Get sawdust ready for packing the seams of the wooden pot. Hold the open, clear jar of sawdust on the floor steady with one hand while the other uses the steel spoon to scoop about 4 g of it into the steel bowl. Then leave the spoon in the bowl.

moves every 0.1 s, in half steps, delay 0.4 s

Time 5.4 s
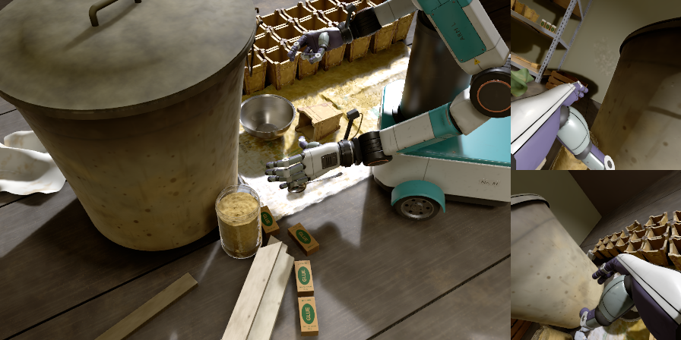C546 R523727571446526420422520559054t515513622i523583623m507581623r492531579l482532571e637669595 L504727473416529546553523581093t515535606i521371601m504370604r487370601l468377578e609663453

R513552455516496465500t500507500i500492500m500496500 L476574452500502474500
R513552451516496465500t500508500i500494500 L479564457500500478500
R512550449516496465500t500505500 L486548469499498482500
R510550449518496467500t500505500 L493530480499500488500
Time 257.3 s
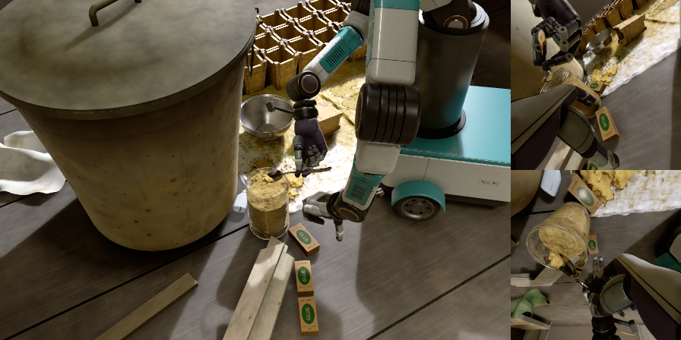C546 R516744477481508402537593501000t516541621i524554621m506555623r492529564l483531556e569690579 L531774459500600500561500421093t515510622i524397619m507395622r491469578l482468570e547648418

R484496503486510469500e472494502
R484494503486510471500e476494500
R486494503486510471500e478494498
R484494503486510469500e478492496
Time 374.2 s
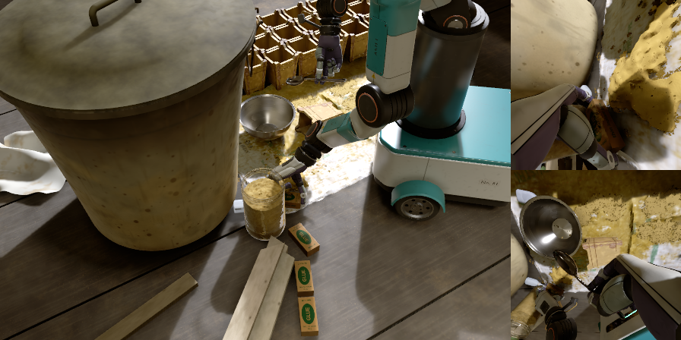C546 R536747574477530407516595527000t516541621i523554621m506555622r492529564l483531556e577652659 L506797499497587451599497488087t515508622i524407622m506405624r492471567l483469559e561690476

L501496520502498500500
L501480510e503498486
L500466502500498500500e512496469
Rt501510496i499492498 L508468497500488500500
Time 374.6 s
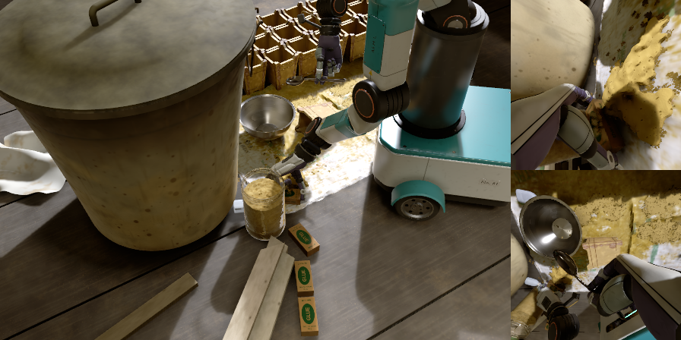C546 R536747574477530407516595527000t516541621i523554621m506555622r492529564l483531556e577652659 L506798504498587451599497490087t515508622i524407622m506405624r492471567l483469559e560690481

L516476499500478500500
L522488504500470502500
L527498508498466500500
L529502508498464500500
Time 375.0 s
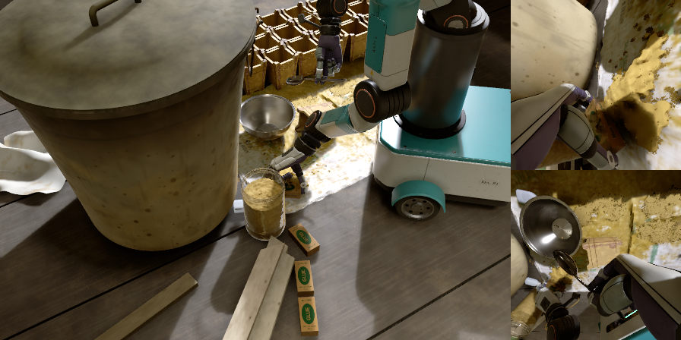C546 R536747574477530407516595527000t516541621i523554621m506555622r492529564l483531556e577652659 L507794507498588452600497492087t515508622i524407622m506405624r492471567l483469559e561690480

L529504508500464500500
L529504508500464500500
L527504508500464500500
L527504508500464500500
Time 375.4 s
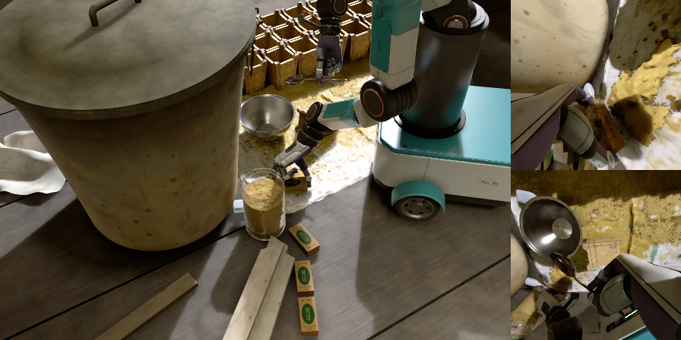C546 R536747574477530407516595527000t515541621i524553621m506555622r492529564l483531556e577652660 L512791508509588453599497513087t515508622i524407622m506405624r492471567l483469559e565690484

L527504508500464500500
L529502508500464500500e488500527
R500500500 L529502508498466500500e481500519
L525502506498468500500e481500515
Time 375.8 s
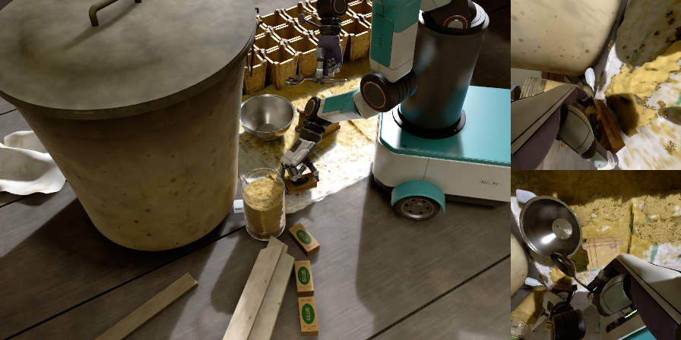C546 R536747574477530407516595527000t515541621i524553621m506555622r492529564l483531556e577652660 L518792510521588457592497540087t515508622i524407622m506405624r492471567l483469559e566691493

L520502505500472500500e483500511
L516502503500478498500e486498505
L510502503500486498500e488500503
L506500502500494500500e494500500
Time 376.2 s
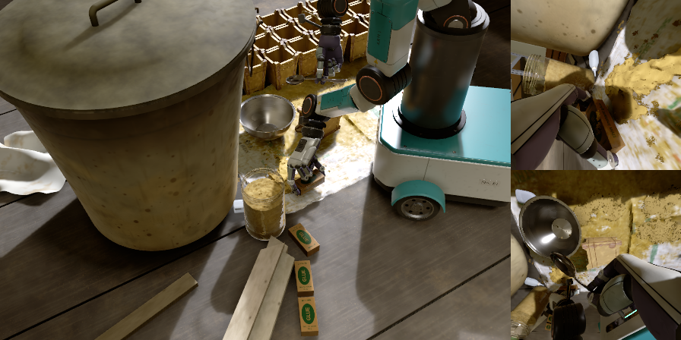C546 R536747574477530408516595527000t515541621i524553621m506555622r492529564l483531556e577652660 L524793512531588463580498560087t515508622i524407622m506405624r492471567l483469559e564691499

R500498500
hold
hold
hold
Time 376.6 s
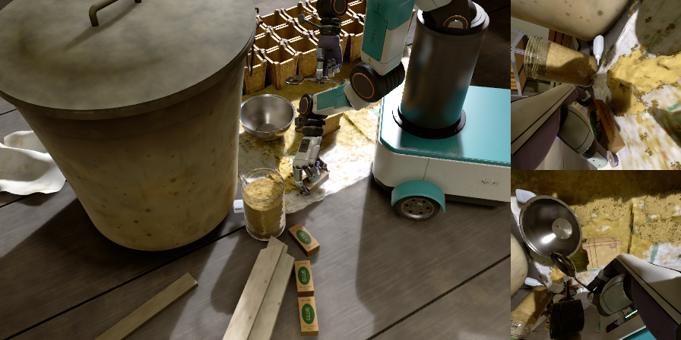C546 R536747574477530407516595527000t515541621i524553621m506555622r492529564l483531556e577653659 L529794513538587469566498575087t515508622i524407622m506405624r492471567l483469559e561691501

hold
L500510500
L500518500502500500500
L500516502e481498509
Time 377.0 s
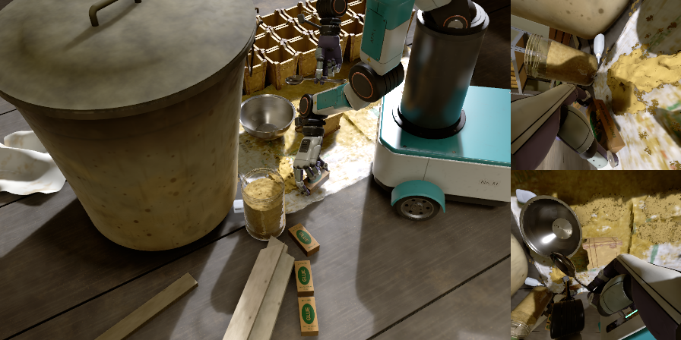C546 R535747574477530407516595527000t515541621i524553621m506555622r492529564l483531556e577652659 L529794513538588470565498576087t515508622i524407622m506405624r492471567l483469559e560691500

L498512502e478498506
L486508503e473498508
L474502508e467498508
L469500510e463496511
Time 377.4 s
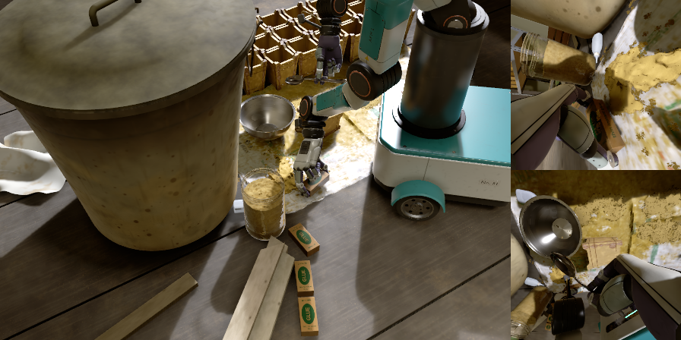C546 R536747574477530407516595527000t515541621i524553621m506555622r492529564l483531556e577652659 L529796513538588470566497575087t515508622i524407622m506405624r492471567l483469559e559690502

L469500508e465494515
L473498508e469492516
L476498506e477492510
L490498499500508500500e493500490
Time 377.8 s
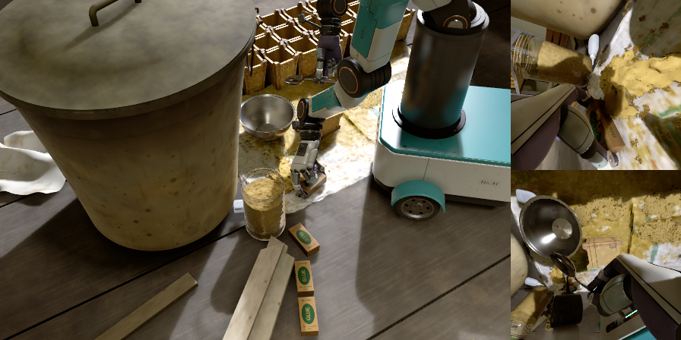C546 R536747574477530407516595527000t515541621i524553621m506555622r492529564l483531556e577653660 L526798514538588470566497575087t515508622i524407622m506405624r492471567l483469559e553690504

L508498493500516500500e512506471
L519496487500524502500e527508454
L525494482500530502500
L523494482500532500500
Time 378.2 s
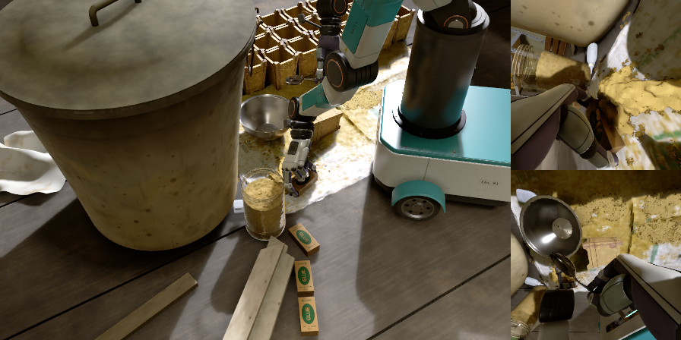C546 R536747574477530407516595527000t515541621i524553621m506555622r492529564l483531556e577652659 L520798515538588471565497576087t515508622i524407622m506405624r492471567l483469559e546689507

L517498485500534500500
L511500487500536500500
L509500487500534500500
L507500489500534500500
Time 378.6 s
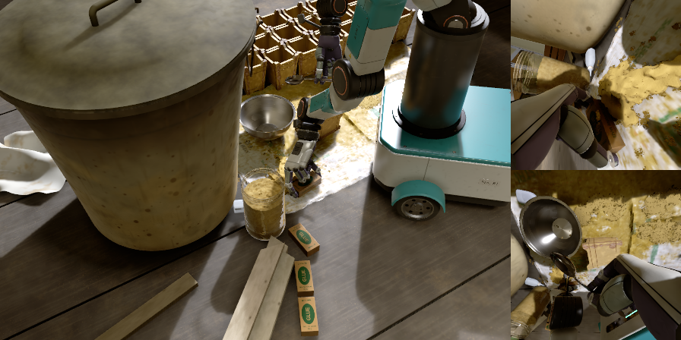C546 R535747574477530407516595527000t515541621i524553621m506555622r492529564l483531556e577652659 L522797513533588465575498566087t515508622i524407622m506405624r492471567l483469559e551690498

L507500489500534500500
L509500491502532500500
L507500491502530500500
L503504492500522500500
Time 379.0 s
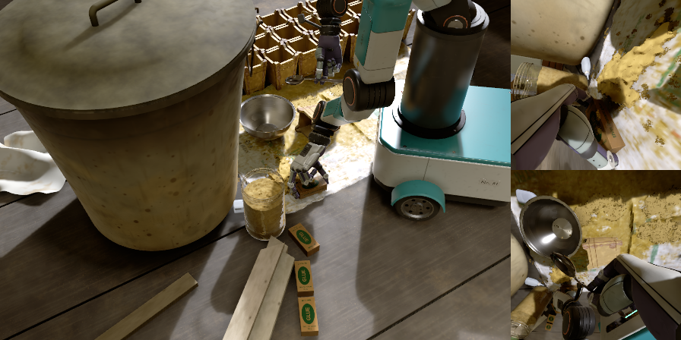C546 R536747574477530407516595527000t515541621i524553621m506555622r492529564l483531556e577652659 L526797509521588457591498541087t515508622i524407622m506405624r492471567l483469559e555691489

L502506496500514500500
L502506498
hold
hold
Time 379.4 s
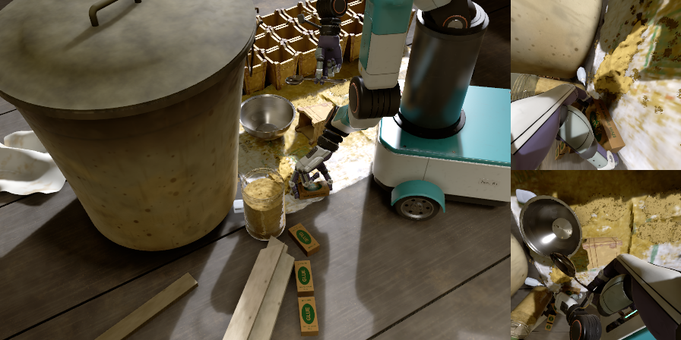C546 R535747574477530407516595527000t515541621i524553621m506555622r492529564l483531556e577652659 L527797507510588454599497517087t515508622i524407622m506405624r492471567l483469559e556690481

hold
hold
hold
hold
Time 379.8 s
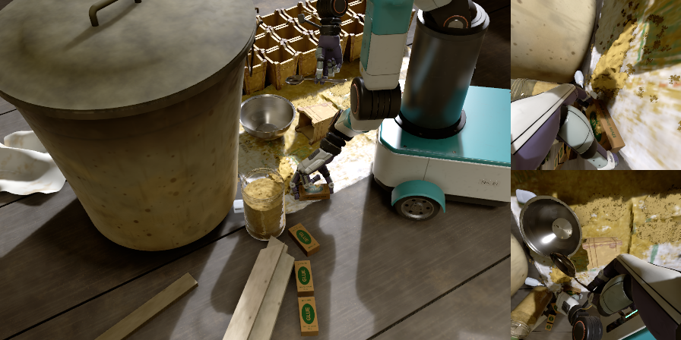C546 R536747574477530407516595527000t515541621i524553621m506555622r492529564l483531556e577652659 L527798507507588453599497510087t515508622i524407622m506405624r492471567l483469559e557690480

hold
L500498500t500494501i500506501r500500499l500500501
Lt499500500i499500500r500500501l500500501
Lt500501500i500499500m500499500r500500499l501500500
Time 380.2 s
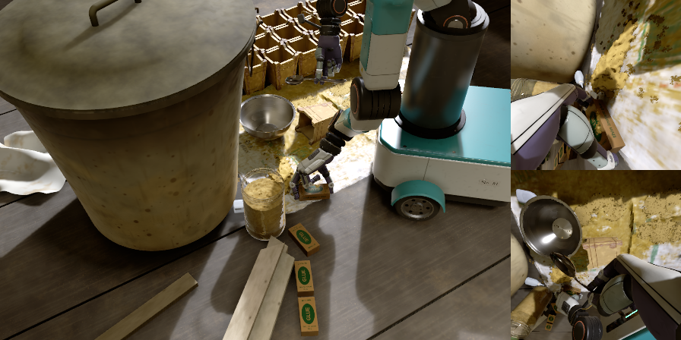C546 R535747574477530407516595527000t515541621i524553621m506555622r492529564l483531556e577652659 L527798507508588453599497511087t515508622i524407622m506405624r492471567l483469559e557690480

Lr500500499l501500500
Lt501501500i500501500m500498500r500500499
Li500501500m500498500
Li500497499m500495500r500500501l500500501
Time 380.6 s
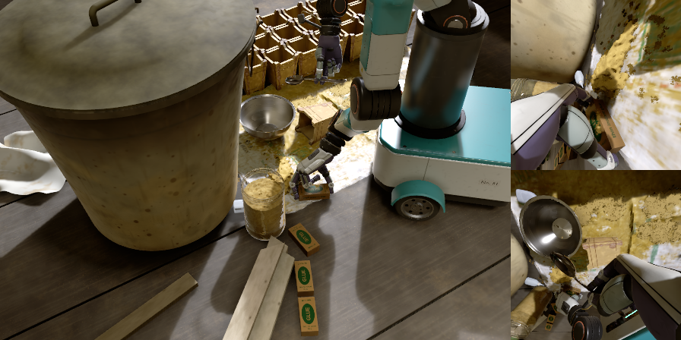C546 R536747574477530407516595527000t515541621i524553621m506555622r492529564l483531556e577652659 L527798507508588453599497511089t514509622i524405621m506405624r492471567l482470559e557690480

Li499495499m500492500r500500504l500499504
Li499493498r500500505l500499505
Lt500499500i499494498m500496499r499500505
L500500500i500496499r499500505l500500505
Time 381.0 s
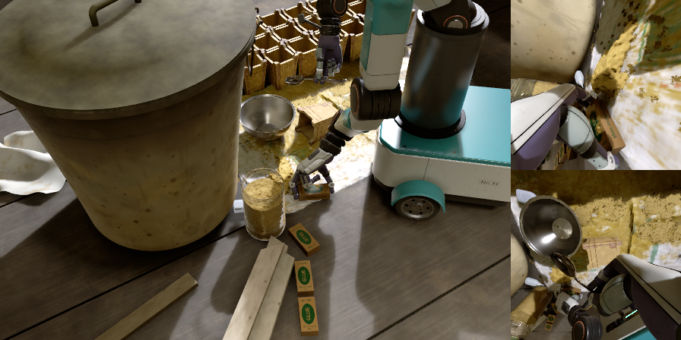C546 R536747574477530407516595527000t515541621i524553621m506555622r492529564l483531556e577652659 L527798507508588453599497511093t515511621i525404621m506403624r492471567l483470559e557690480

Li500499500r500499503l500500505
Lr500499503l500500505
L498498502r500499502l500499502
L498490502r500499502l500499502
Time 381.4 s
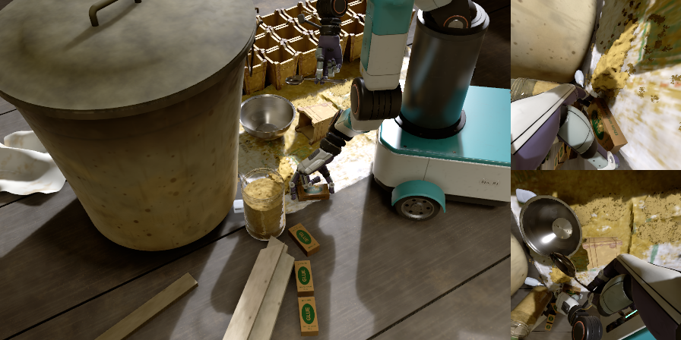C546 R536747574477530407516595527000t515541621i524553621m506555622r492529564l483531556e577652659 L527798506508588453599497511093t515511621i524396619m506396623r492471573l482469564e557690480

L500478500l500499502
L500468498l500499502
L500460498e495494464
L502462498
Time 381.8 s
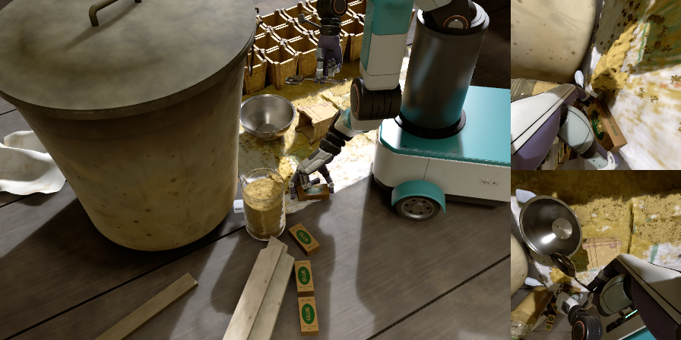C546 R536747574477530407516595527000t515541621i524553621m506555622r492529564l483531556e577652659 L527798507507588453599497511093t515510621i524396619m506395623r492470577l482469569e557690480

L500472498
L500484500
hold
L500498500
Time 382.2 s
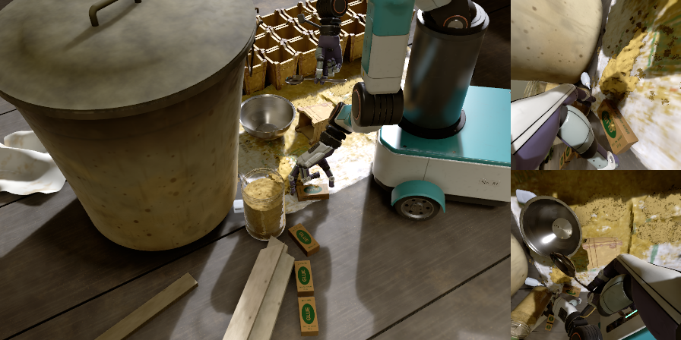C546 R535747574477530407516595527000t515541621i524553621m506555622r492529564l483531556e577652659 L527790507507588453599497511093t515510621i524396619m506395623r492469578l482468570e557689474

hold
hold
L504496498498504494500t500494500i500503501m500504500
L508494497497508484500t500491500i500506502m500508500
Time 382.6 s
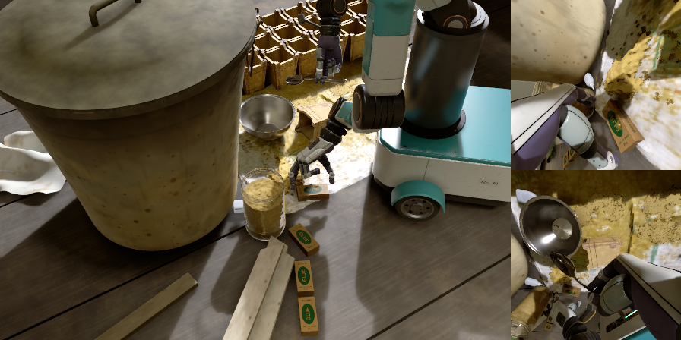C546 R536747574477530407516595527000t515541621i524553621m506555622r492529564l483531556e577652659 L527788507508588453599497511093t515510621i524396619m506395623r492469578l482468570e557688471

L512492497498510476500t500489500i500509502m500510500
L514490497498512472500t500489500i500510502m500511500
L516488497496514468500t500489500i500508502m500511500
L518488497496514466500t500489500i500507501m500511500
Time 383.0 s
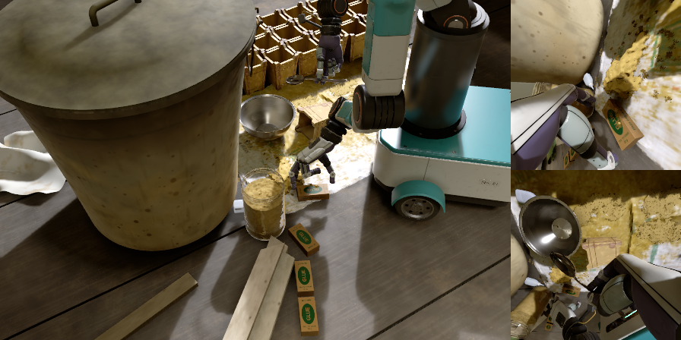C546 R536747574477530408516595527000t515541621i524553621m506555622r492529564l483531556e577652659 L528787506510587452599494508093t515507622i524398620m506398623r492469578l482468570e557688470

L518490497498516466500i500508501m500505500
L518492499502518468500t500500501i500508500m500505500e477492482
L516492503504518468500t500502500i500505500
L514492501504518470500t500501500
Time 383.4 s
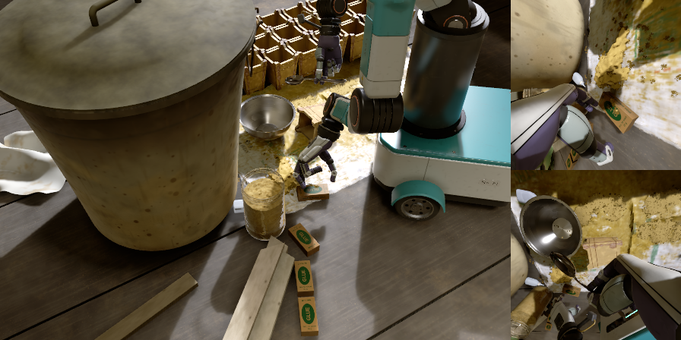C546 R535747574477530407516595527000t515541621i524553621m506555622r492529564l483531556e577653659 L531785506524582448596472499068t515493622i524409622m506412623r492469578l482468570e554687466

L514494501508520469500t500498500
L512496501510520471500
L512496505512520473500t500496500i500503501m500502500r500500498l501500499
L512498503514522473500t500498500i500501500m501500500r499500500l500500501
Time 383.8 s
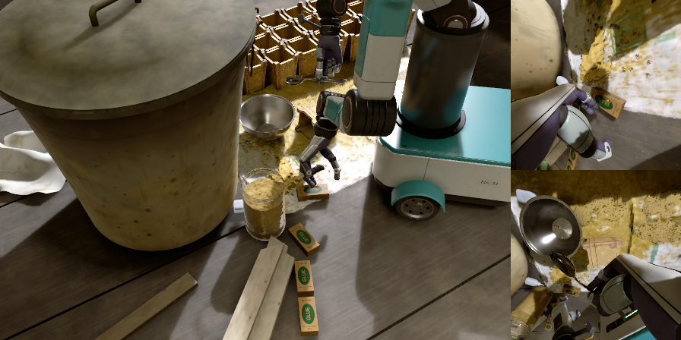C546 R535747574477530407516595527000t515541621i524553621m506555622r492529564l483531556e577652659 L536783505536575445585449487058t515490622i523418623m506418623r492469578l482468570e550685462

L508498505516522477500m500499500l500500501
L506496506519522479500i500499500m500499500
L504496506521524480500
L502498506523524484500
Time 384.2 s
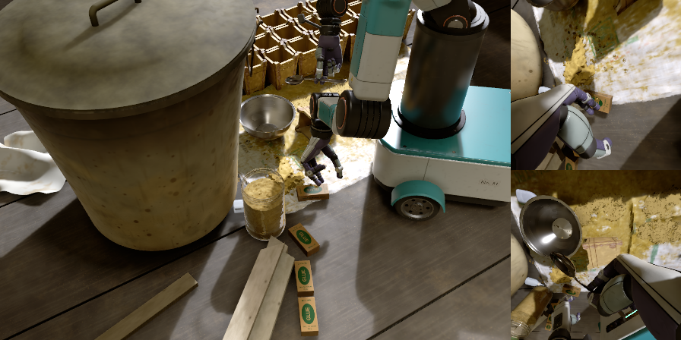C546 R536747574477530407516595527000t515541621i524553621m506555622r492529564l483531556e577652659 L539782506543571444569434469053t515487622i523419623m506419623r492469578l482468570e546683459

L500498506523524486500
L498498506525524490500
L492500505528524494500
L490500505528524498500
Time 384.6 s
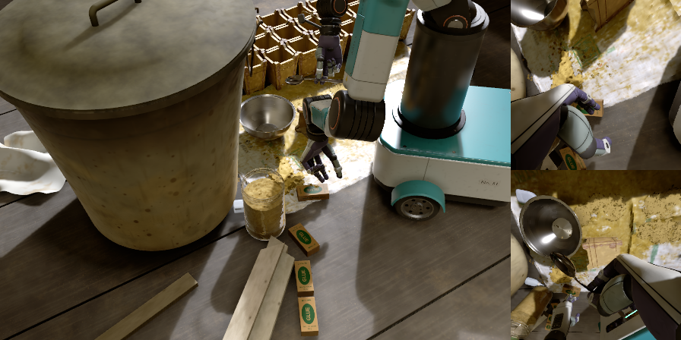C546 R536747574477530407516595527000t515541621i524553621m506555622r492529564l483531556e577652659 L540781507544572447551431448053t515487622i523418623m506418623r491469579l481468571e542681455

L488502505526524502500
L484502505526524506500
L480502501527522510500
L478504498527520514500
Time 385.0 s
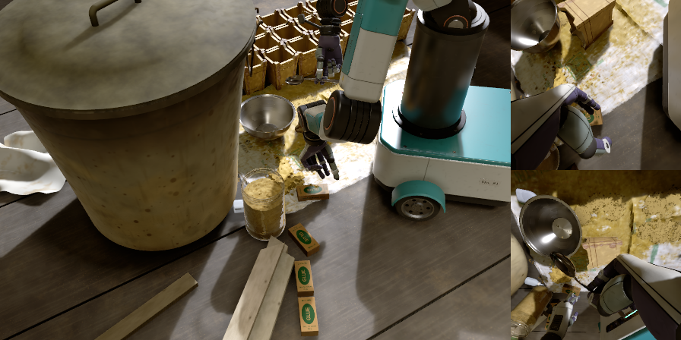C546 R536747574477530407516595527000t515541621i524553621m506555622r492529564l483531556e577652659 L539782509540579454535440428053t515487622i523418623m506418623r491469579l481468571e539678451

L476508496523520516500
L474512494522520521500
L469516488520518525500
L469518486516518527500
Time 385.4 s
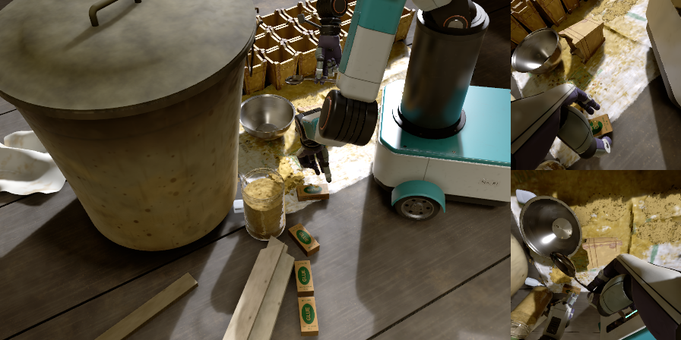C546 R535747574477530407516595527000t515541621i524553621m506555622r492529564l483531556e577652659 L535783510527590465523459412053t515487622i523418623m506418623r491469579l481468571e537675447

L469518486514516527500
L473518486512512525500
L479514489507510520500
L488508495505506512500
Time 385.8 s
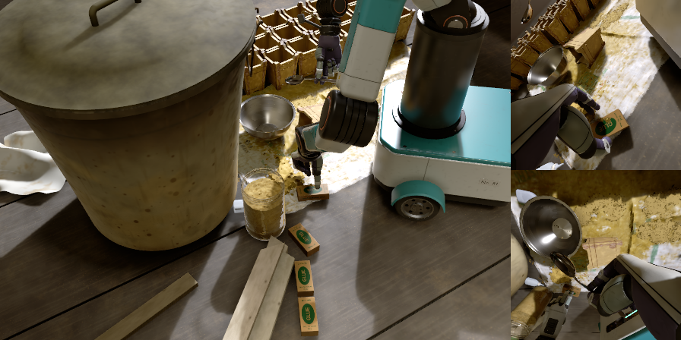C546 R536747574477530407516595527000t515541621i524553621m506555622r492529564l483531556e577652659 L528786508507597477514476404053t515487622i523418623m506418623r491469579l481468571e536673444

L492504499502502506500
hold
hold
hold
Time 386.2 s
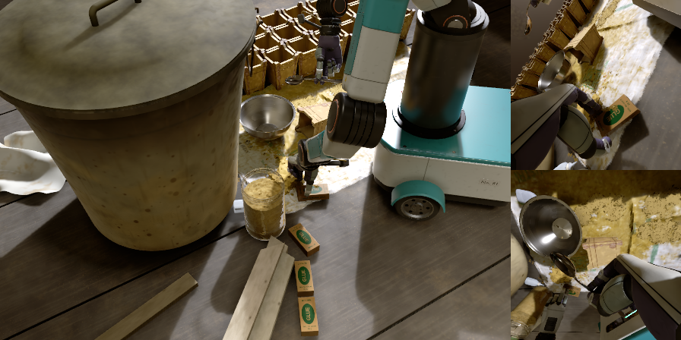C546 R535747574477530407516595527000t515541621i524553621m506555622r492529564l483531556e577652659 L522790506489598485509486401053t515487622i523418623m506418623r491469579l481468571e540673443

hold
hold
L500498498
hold
hold
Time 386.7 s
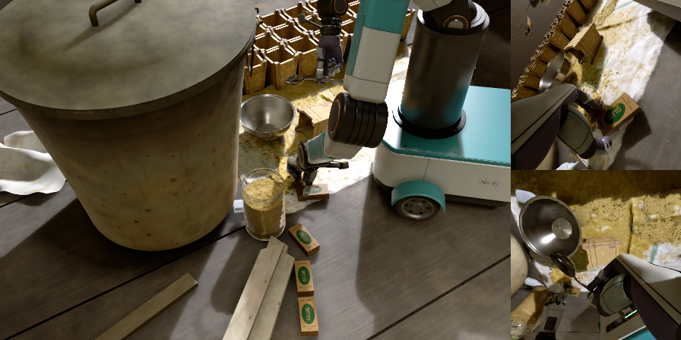C546 R536747574477530408516595527000t515541621i524553621m506555622r492529564l483531556e577652659 L521790506488598485508486401053t515487622i523418623m506418623r491469579l481468571e541674444

hold
L498510502
L498520502
L500524500
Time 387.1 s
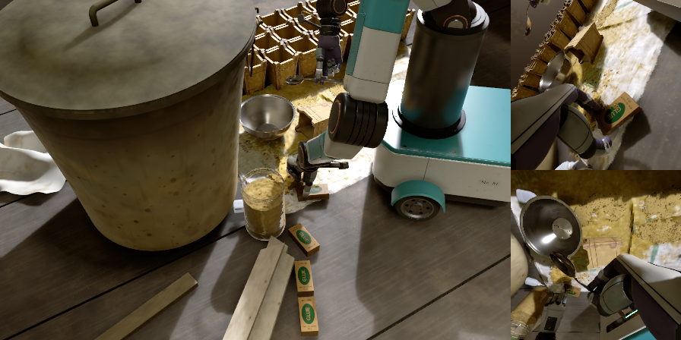C546 R535747574477530407516595527000t515541621i524553621m506555622r492529564l483531556e577652659 L521790506488598485509486401053t515487622i523418623m506418623r491469579l481468571e541674443

L502524498
L500522500
L498518500
L500510502
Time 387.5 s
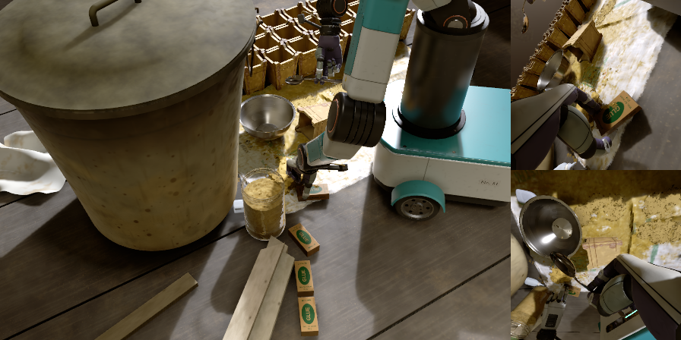C546 R536747574477530407516595527000t515541621i524553621m506555622r492529564l483531556e577652659 L521793506488598485509486401053t515487622i523418623m506418623r491469579l481468571e540675445

Rm500497499
L500500500
hold
hold
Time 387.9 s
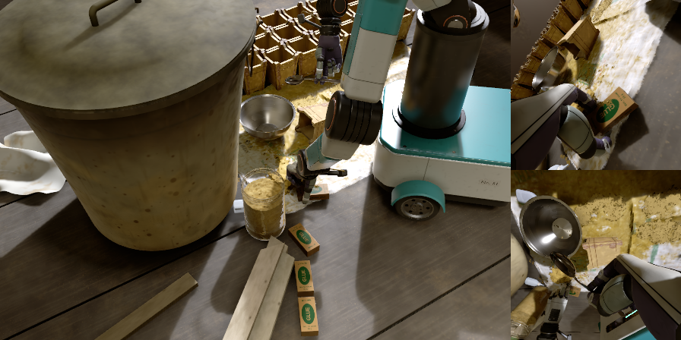C546 R536747574477530407516595527000t515541621i524553621m506555622r492529564l483531556e577652659 L521798506488598485509486401053t515487622i523418623m506418623r491469579l481468571e540677449

hold
hold
hold
hold
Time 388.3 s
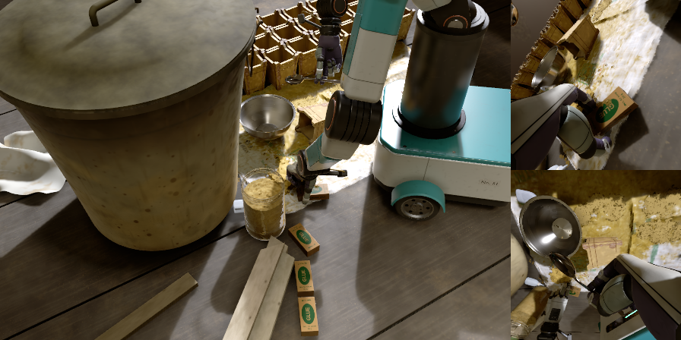C546 R536747574477530407516595527000t515541621i524553621m507555623r492529564l483531556e577652659 L521798506488598485509486401053t515487622i523418623m506418623r491469579l481468571e540678450

hold
Lt500496500m500503500
L500500502t500493500i500503500m500507500
L500500504t500491500i500507500m500505500
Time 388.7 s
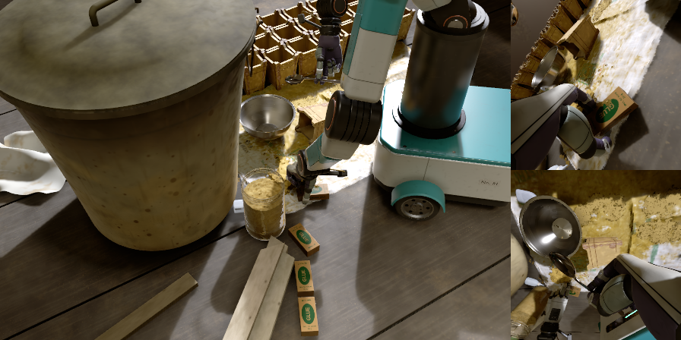C546 R536747574477530407516595527000t515541621i524553621m507555623r492529564l483531556e577652659 L521798506488598485509486401053t515487622i523418623m506418623r491469579l481468571e540678450

Li500508500m500505500
L500498504i500507500m500505500
Lt500504500m500501500l501500500
Lt500499498i500506499m500502499r501501497l501500498
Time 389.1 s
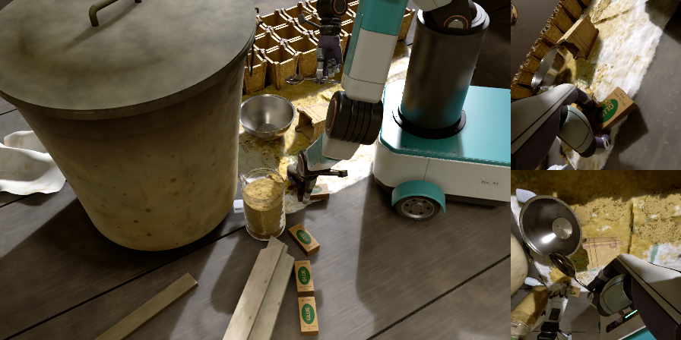C546 R536747574477530407516595527000t515541621i524553621m507555623r492529564l483531556e577652659 L521798506488598485509486401046t515482622i523420623m506423623r491469579l481468571e540678450

L500500498t501492498i500506499m500503499r501501496l502501496
Lt501491498i500504499r500501496
Lt501489498i499506499m500505499r500501496l502500496
Li499507499r500501496l502500496
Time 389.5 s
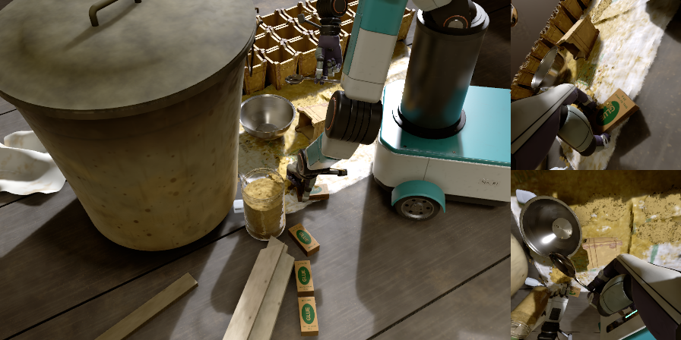C546 R535747574477530407516595527000t515541621i524553621m507555623r492529564l483531556e577652659 L521798507488598485508486401040t515481623i524426623m506426623r491469579l481468571e540678450

Lm500505499r500501496l501501496
Lr500501496l501501496
Lr500501496l500501496
Lr500501496
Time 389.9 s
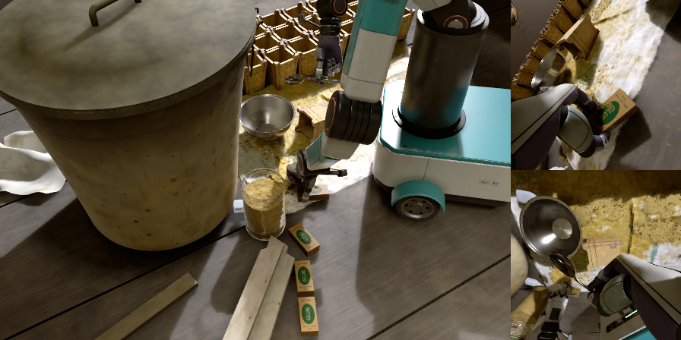C546 R535747574477530407516595527000t515541621i524553621m507555623r492529564l483531556e577652659 L521798507488598485509486401037t515480621i524428623m506428622r492470574l483469565e540678450

Lr500501496l500500498
L502498500r500500496l501499498
hold
L502500500
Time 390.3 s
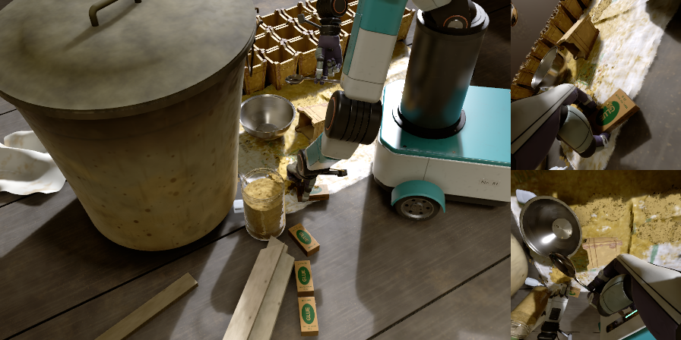C546 R535747574477530407516595527000t515541621i524553621m507555623r492529564l483531556e577652659 L521798507488598485509486401037t515480622i524428623m506428622r492471569l483470560e540678450

Lt502490498r500500497
hold
hold
hold
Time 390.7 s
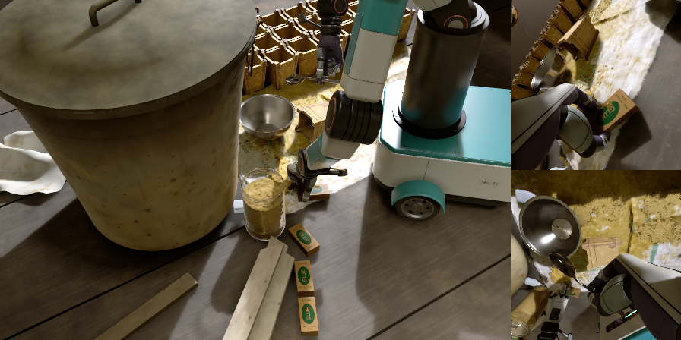C546 R536747574477530408516595527000t515541621i524553621m507555623r492529564l483531556e577652659 L521798507488598485508486401037t515480622i524428623m506428622r492472566l484469557e540678450

hold
hold
hold
hold
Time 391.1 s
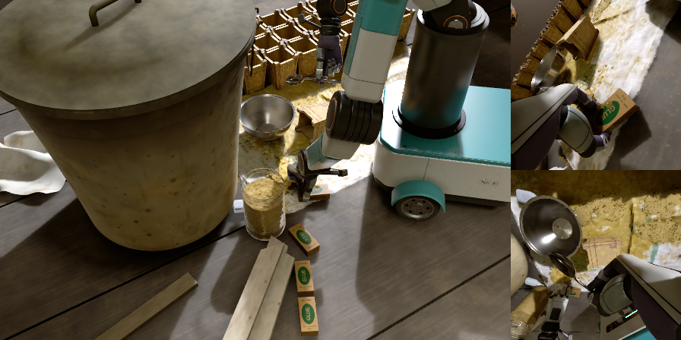C546 R535747574477530407516595527000t515541621i524553621m507555623r492529564l483531556e577653659 L521798507488598485509486401037t516480622i524428623m506428622r492472565l484469557e540678450

L500490496
Rt502511496m499496498 L499480492
L501480490
L501484492
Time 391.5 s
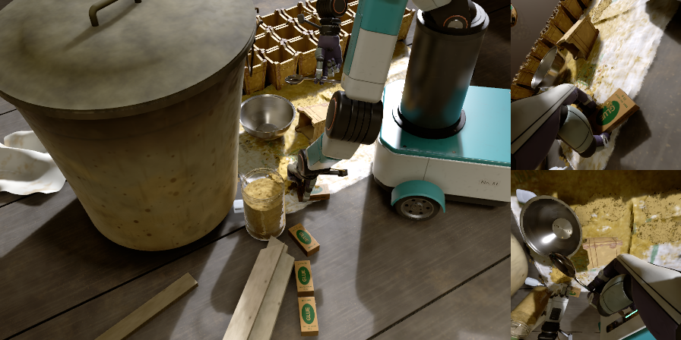C546 R535747574477530407516595527000t515541621i524553621m507555623r492529564l483531556e577653659 L521798507488598485509486401037t516480622i524428623m506428622r492472565l484469557e540678450

hold
L500496498
hold
hold
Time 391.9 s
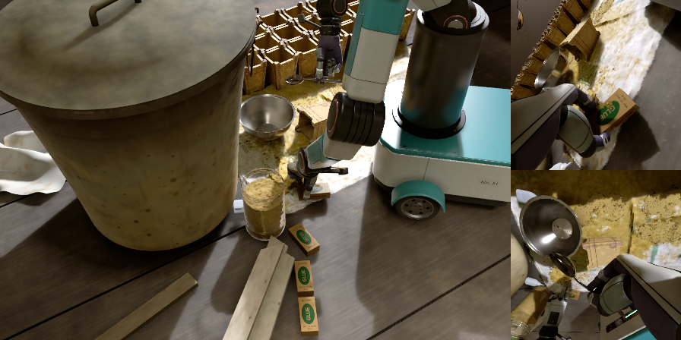C546 R536747574477530407516595527000t515541621i524553621m506555622r492529564l483531556e577652659 L522794505488598485509486401037t516480622i524428623m506428622r492472565l484469557e540676447

L500500500
hold
Le516504501
hold
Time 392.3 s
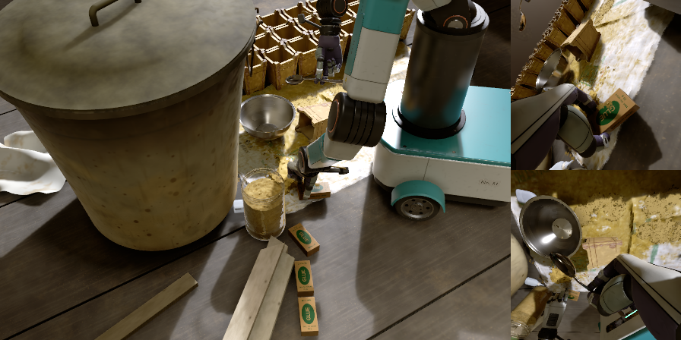C546 R536747574477530407516595527000t515541621i524553621m506555622r492529564l483531556e577652659 L521794505488598485509486401037t516480622i524428623m506428622r492472565l484469557e541675446

Le522506500
L498500500e528508502
Le530508504
Lt500490499m500505499e530506504
